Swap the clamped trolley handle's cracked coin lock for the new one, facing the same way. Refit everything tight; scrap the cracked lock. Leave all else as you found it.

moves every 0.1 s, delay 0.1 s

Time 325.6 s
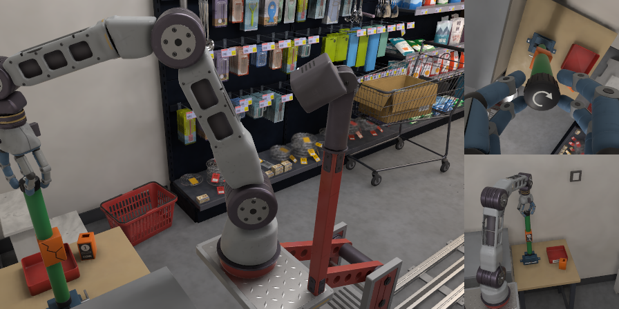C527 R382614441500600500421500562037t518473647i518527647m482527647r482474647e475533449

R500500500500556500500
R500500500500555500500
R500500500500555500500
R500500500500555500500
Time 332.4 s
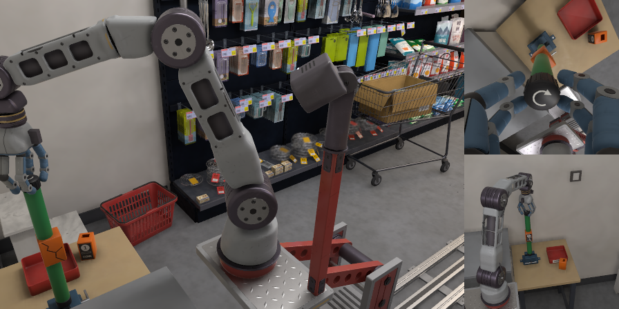C527 R382614441500600500514500599038t518473646i518527646m482527646r482474646e475533449

R500500500500556500500t500501500i500499500m500499500r500501500
R500500500500556500500t500504500i500495500m500496500r500504500
R500500500500551500500
R500500500500532500500t500504500i500495500m500496500r500504500
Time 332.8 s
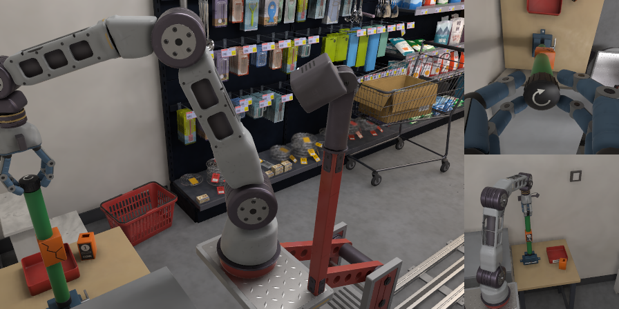C527 R382614441500600499583500556036t518474646i518526646m482526646r482475646e475533450

R500500500500508500500t500504500i500495500m500496500r500504500
R500500500501478500500t500504500i500501500m500496500r500504500
R500500500501456500500t500501500i500497499m500498500r500503500
R501500500500446500500t500505498i500489496m500491497r500510497
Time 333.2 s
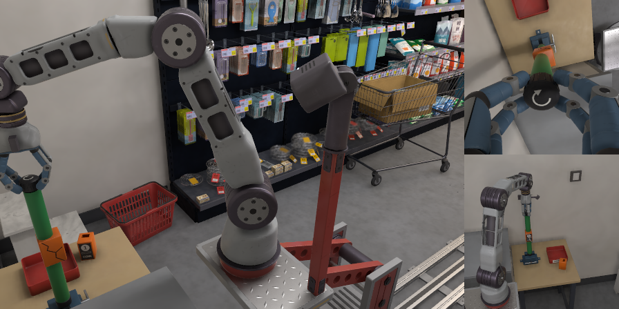C527 R382614441500600500590500544027t518479646i518522647m482521646r482478646e475533449

R501500500500445500500t500510496i500481493m500484494r500516494
R500500500500445500500t500512495i500480493m500482493r500519493
R500499499500444500500i500482494m500484494r500518493
R500499499500444500500
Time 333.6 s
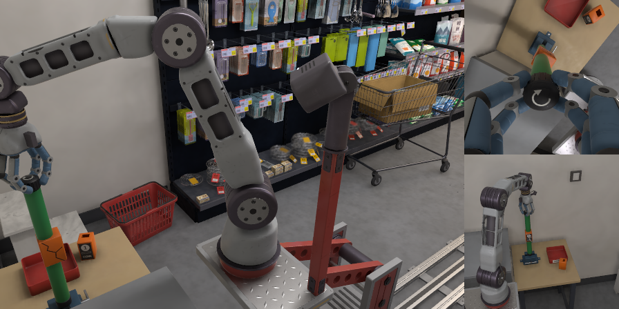C527 R382614441500600500530500596023t519480646i518519646m482519645r482480646e475533449

R500499500500445500500
R500499500500445500500r500516494
R500499500500445500500
R500499499500444500500
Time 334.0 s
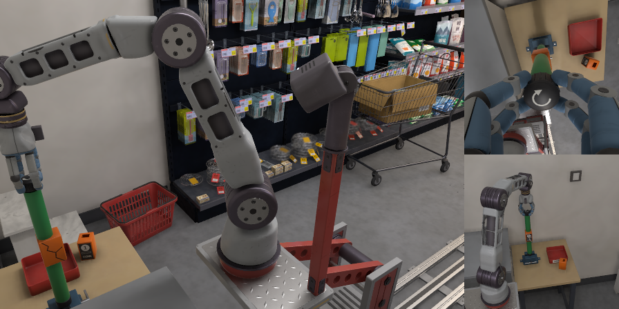C527 R382614441500600500449500586023t519481645i518520646m482519646r482481646e475533449

R500499499500444500500
R500499499500445500500
R500499500500445499500
R500499500500445499500
